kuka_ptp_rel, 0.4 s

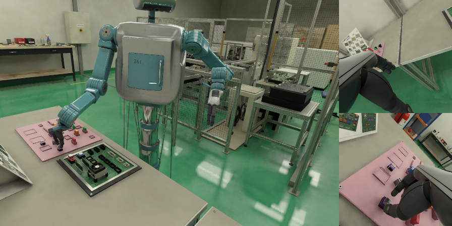R joints 24 4 -5 60 -28 -102 118, 407 -357 38, -1 -3 -100, -46 -89 3, 11, tips 15 28 124, 16 65 126, 6 43 74. L joints -44 37 33 144 41 -67 14, 256 376 229, 0 0 -100, -100 0 0, 96, tips 15 12 123, 21 -106 124, 4 -106 125. Torso joints 505. Base. Camera 1206 347 622, -91 -16 -38, -20 98 6

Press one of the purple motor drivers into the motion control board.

R: PTP_REL {A1 0.84, A2 -0.32, A3 0.46, A4 -3.39, A5 -0.01, A6 1.81, A7 1.80}
